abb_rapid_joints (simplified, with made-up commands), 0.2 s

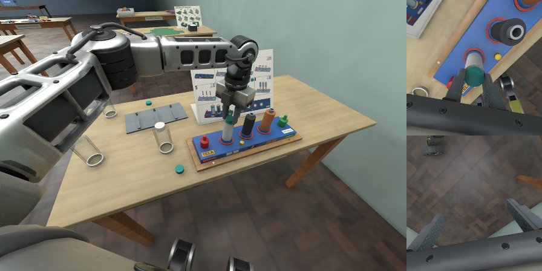R joints 139 90 -120 112 -83 107 -72, 330 -431 228, 1 0 -100, 100 9 1, 110. L joints 96 11 -98 68 -82 86 27, 520 29 149, 1 0 -100, -50 -87 0, 30. Torso joints 350. Base. Head 15 46. Camera 118 21 464, 67 18 -72, 26 -97 0
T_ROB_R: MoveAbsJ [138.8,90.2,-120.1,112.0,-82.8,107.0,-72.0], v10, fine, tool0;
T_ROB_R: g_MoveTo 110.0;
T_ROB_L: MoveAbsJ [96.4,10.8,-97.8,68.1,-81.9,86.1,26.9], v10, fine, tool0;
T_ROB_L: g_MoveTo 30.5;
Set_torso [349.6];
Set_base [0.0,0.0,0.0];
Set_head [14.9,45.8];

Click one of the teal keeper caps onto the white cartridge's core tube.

T_ROB_L: g_MoveTo 50.5;
Set_base [0.3,0.0,0.0];
Set_head [14.8,45.8];
